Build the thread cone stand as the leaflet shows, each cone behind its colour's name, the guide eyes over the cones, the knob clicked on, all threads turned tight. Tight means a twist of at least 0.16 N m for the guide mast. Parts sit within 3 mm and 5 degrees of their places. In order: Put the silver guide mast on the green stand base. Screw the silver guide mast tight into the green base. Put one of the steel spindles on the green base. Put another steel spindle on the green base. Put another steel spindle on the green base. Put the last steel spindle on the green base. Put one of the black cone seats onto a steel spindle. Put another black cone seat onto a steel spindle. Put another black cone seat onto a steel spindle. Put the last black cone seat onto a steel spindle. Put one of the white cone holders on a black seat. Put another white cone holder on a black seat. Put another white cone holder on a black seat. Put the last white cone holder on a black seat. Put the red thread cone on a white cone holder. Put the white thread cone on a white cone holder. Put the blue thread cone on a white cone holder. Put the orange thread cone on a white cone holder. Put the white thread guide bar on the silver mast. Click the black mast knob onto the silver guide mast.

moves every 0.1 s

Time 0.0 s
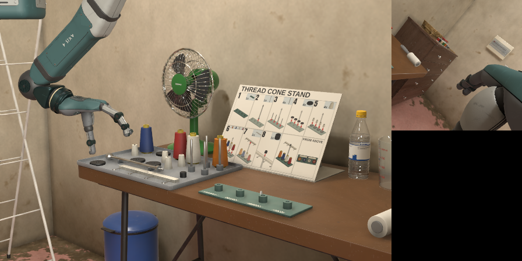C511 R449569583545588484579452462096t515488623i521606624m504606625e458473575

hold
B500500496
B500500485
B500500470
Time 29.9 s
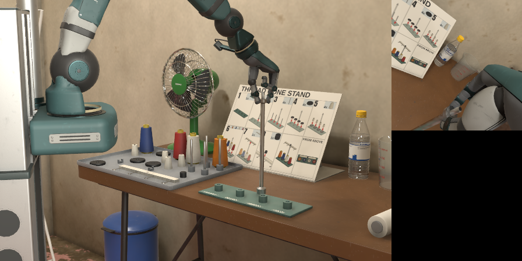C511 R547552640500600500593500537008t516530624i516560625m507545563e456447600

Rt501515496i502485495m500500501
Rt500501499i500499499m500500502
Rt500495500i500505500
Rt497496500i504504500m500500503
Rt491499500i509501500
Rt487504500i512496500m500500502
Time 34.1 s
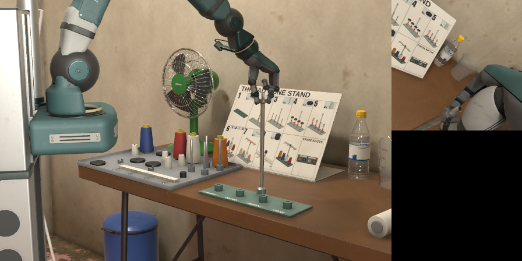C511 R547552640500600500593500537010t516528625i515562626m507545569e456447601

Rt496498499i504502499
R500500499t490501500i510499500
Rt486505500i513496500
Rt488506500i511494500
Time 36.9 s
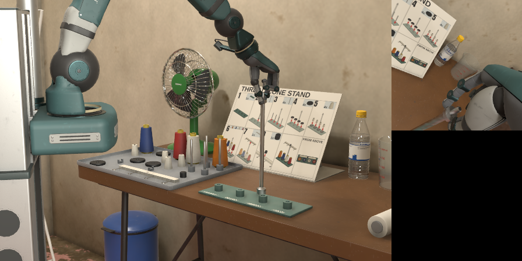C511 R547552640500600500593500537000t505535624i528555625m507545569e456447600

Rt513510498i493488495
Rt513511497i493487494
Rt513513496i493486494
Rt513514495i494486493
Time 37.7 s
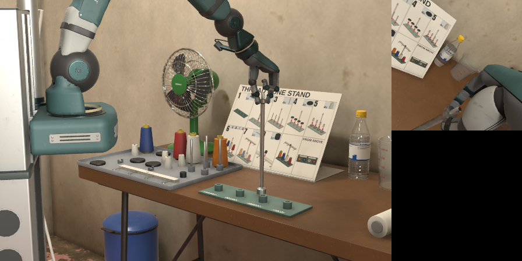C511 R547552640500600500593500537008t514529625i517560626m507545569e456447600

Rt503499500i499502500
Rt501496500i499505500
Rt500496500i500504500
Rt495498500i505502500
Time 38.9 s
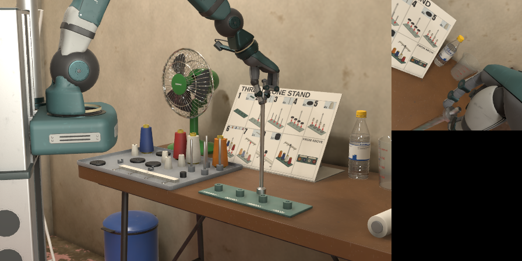C511 R547552640500600500593500537001t505534625i527556626m507545569e456447600

Ri494487494
Rt514512496
Rt514514495i494486493
hold
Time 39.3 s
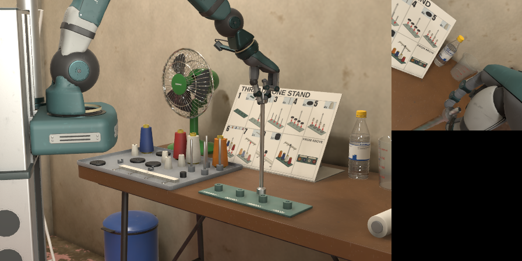C511 R547552640500600500593500537005t508531625i524558626m507545569e456447601

Rt513516494i494485493
Rt512517494
Ri498483494
Rt504500500i499501500
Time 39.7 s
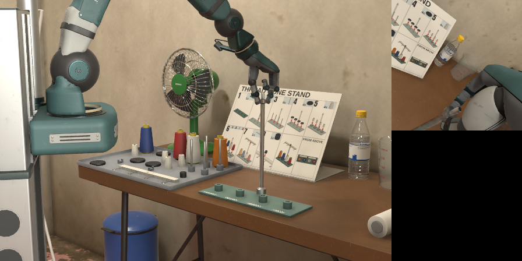C511 R547552640500600500593500537009t515529625i516560625m507545569e456447601

Rt502497500i500504500
Rt501496500i500504500
Rt497497500i503503500
Rt490500500i508500500
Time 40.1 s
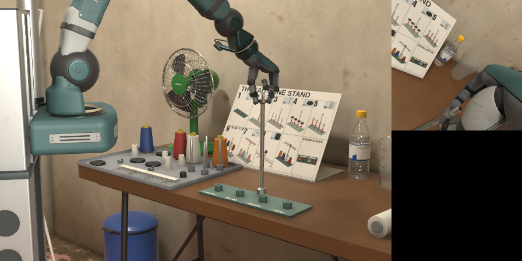C511 R547552640500600500593500537014t517526625i516564626m507545569e456447600

Rt485504500i512496500
Rt487507500i512494500
Rt495508499i506492499
Rt504512499i497489497
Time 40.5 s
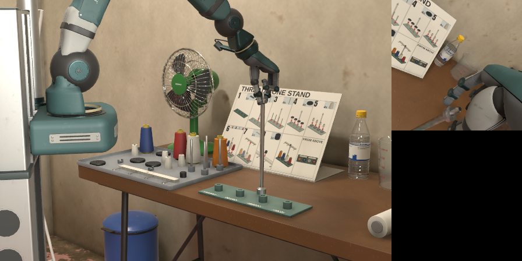C511 R547552640500600500593500537008t502530625i530560626m507545569e456447600

Rt511515498i492484495
Rt514510499
Ri494488495
Rt513510498i493488495
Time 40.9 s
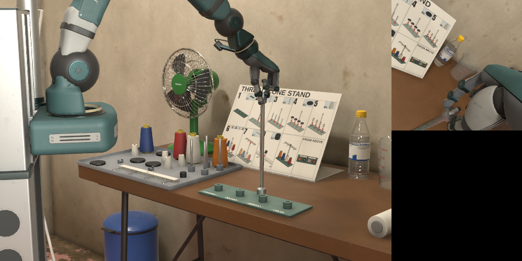C511 R547552640500600500593500537001t505534625i528556626m507545569e456447600

Rt513512496i493487494
hold
Rt513515494i495486493
Rt512516494i495485493
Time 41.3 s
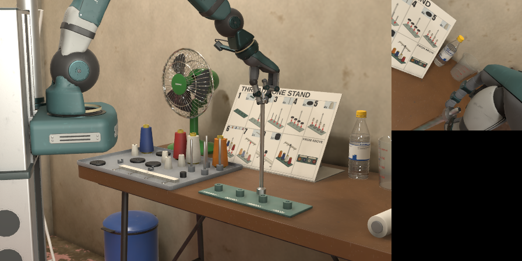C511 R547552640500600500593500537006t510531625i522559626m507545569e456447600

Rt511517494
Ri499483494
Rt503501500i498500500
Rt502498500i499503500
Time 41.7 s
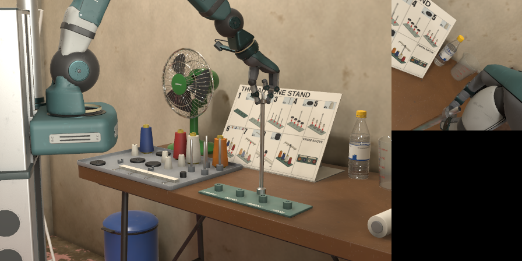C511 R547552640500600500593500537009t516529625i516561626m507545569e456447600

R500500500t502496500i499504500
Rt500497499i501503499
Rt494499500i506501500
Rt487502500i511498500
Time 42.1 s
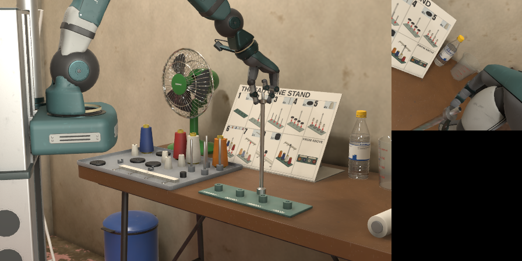C511 R547552640500600500593500537014t515525624i517564625m507545569e456447601

Rt486506500i513495500
Rt491508500i508493500
Rt501510499i501490498
Rt509514498i494486496
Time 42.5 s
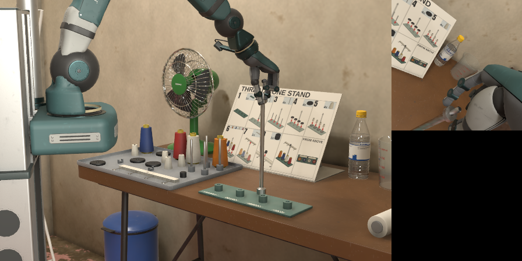C511 R547552640500600500593500537003t503533625i529557625m507545569e456447600

Rt512515497i492484494
Rt513510499i493487496
Rt513510498
Rt514511497i494487494
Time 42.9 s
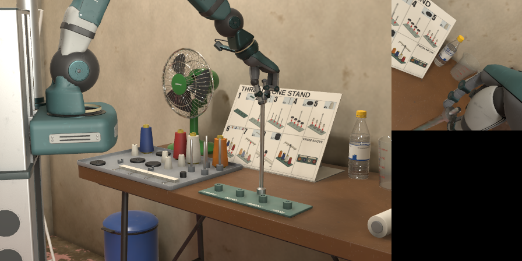C511 R547552640500600500593500537002t505534625i527556626m507545569e456447600

Rt513513496i493487493
Rt513514495i493486493
Rt513515494
Rt512517494
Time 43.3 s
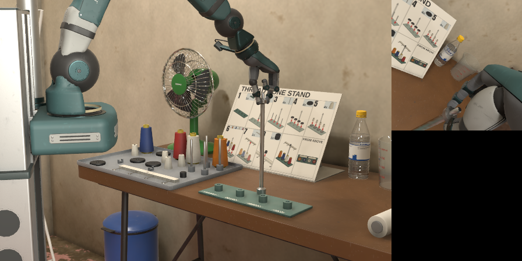C511 R547552641500600500593500537007t510530625i520559626m507545569e456447601

Ri499484494
Rt509519494i500483494
Rt504499500i498502500
Rt502496500i499504500
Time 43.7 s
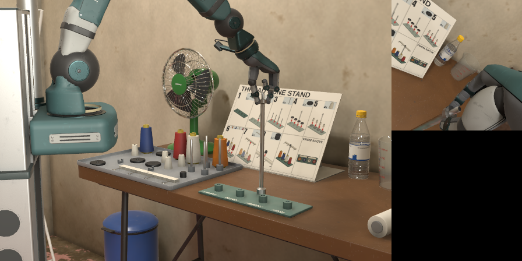C511 R547552640500600500593500537009t517529625i516561626m507545569e456447600

Ri499504500
R500500500t496498500i504502500
Rt489501500i509500500
Rt486505500i513496500
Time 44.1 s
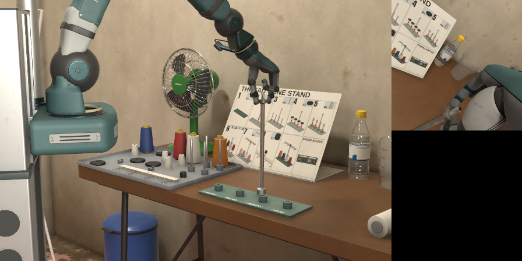C511 R547552640500600500593500537014t515526625i518564626m507545569e456447601

Rt488506499i511494499
Rt497509499i504492498
Rt506512499i496488497
Rt512515498i492484495
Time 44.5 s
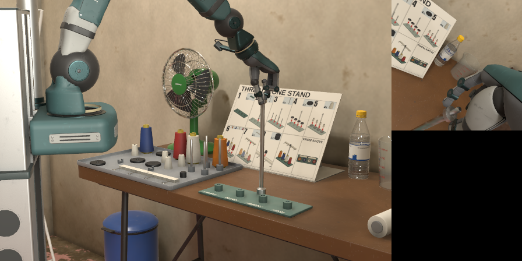C511 R547552640500600500593500537001t504534624i529556625m507545569e456447601

Rt514510499i493487496
hold
Rt513511498
Rt513513496i494487494
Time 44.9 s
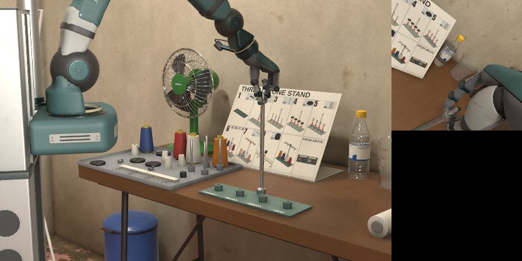C511 R547552640500600500593500537003t507533625i527557626m507545569e456447600

Rt513514495
Ri494486493
Rt512516494
Ri496484493
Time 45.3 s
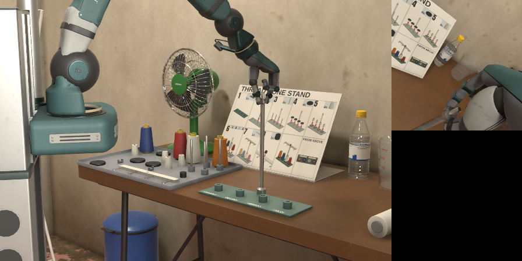C511 R547552640500600500593500537007t511530625i521559626m507545569e456447601

Rt510518494i497483494
Rt505500500i496501500
Rt503497500i498503500
Rt502496500i499504500
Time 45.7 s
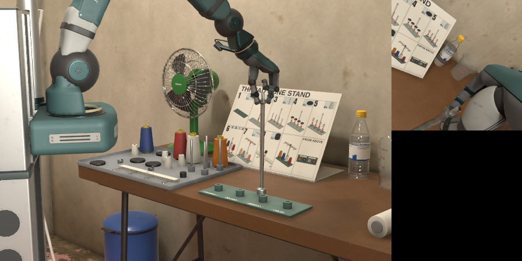C511 R547552640500600500593500537011t516528625i515562626m507545569e456447601

Rt499497500i502503500
Rt492499500i507501500
Rt486503500i512497500
Rt486507500i512494500
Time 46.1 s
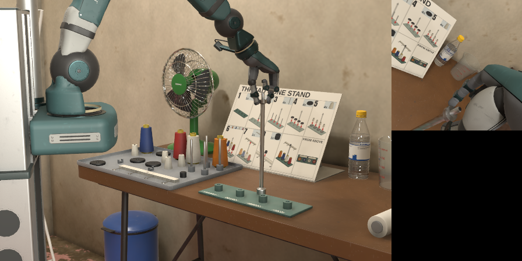C511 R547553640500600500593500537015t512525625i520564626m507545569e456447601

Rt493508499i507493499
Rt503511499i499490498
Rt510515498i493485496
Rt512515497i492484494
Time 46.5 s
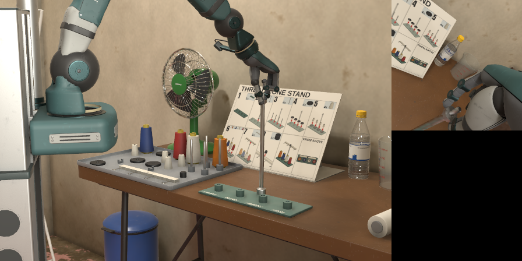C511 R547552640500600500593500537001t504534625i528556625m507545569e456447601

Rt513510498i494488495
Rt514510498
Ri495488495
Rt513512497i494487494
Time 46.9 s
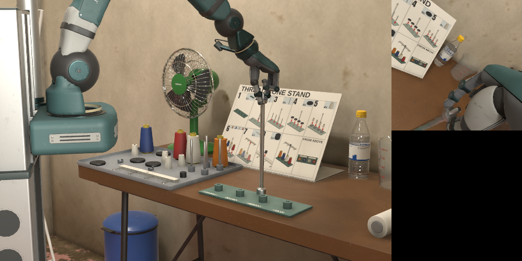C511 R547552640500600500593500537003t506533625i526557626m507545569e456447601

Rt512513496
Rt512514495
Rt512515495i496485494
Rt511516495
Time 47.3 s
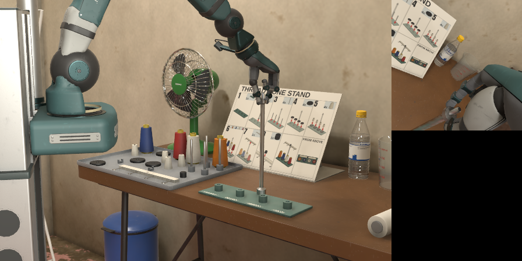C511 R547552640500600500593500537007t510530625i522559626m507545569e456447601

hold
Rt501499499i500502499
Rt499496499i501505499
Rt498496500i502504500
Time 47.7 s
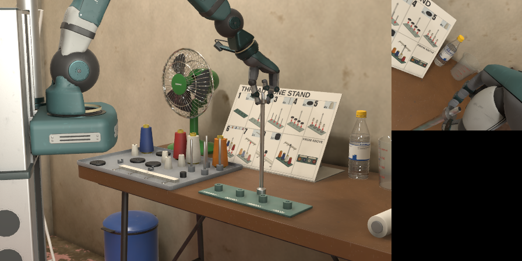C511 R547553640500600500593500537011t512528624i519562625m507545569e456447601

R500500500t495499500i504501500
Rt492502500i508498500
Rt491506500i509495500
Rt494506500i506494500
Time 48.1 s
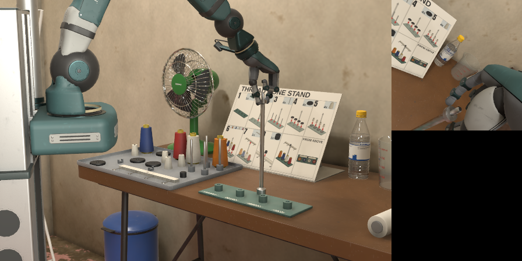C511 R547553640500600500593500537012t506527624i526563626m507545569e456447601

Rt501509500i500492499
Rt508513498i494487496
Rt512515497i492484494
Rt513510499i493487496
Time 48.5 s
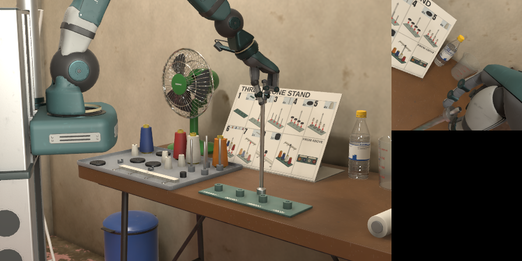C511 R547553640500600500593500537000t504535624i528555625m507545569e456447601

Rt513509499i494488496
hold
Rt512511498i495488495
hold
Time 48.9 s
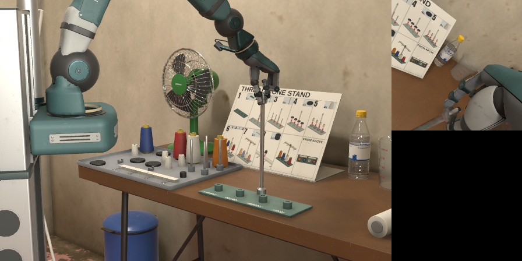C511 R547552640500600500593500537003t506533625i527556626m507545569e456447601

hold
hold
Rt511513497
hold
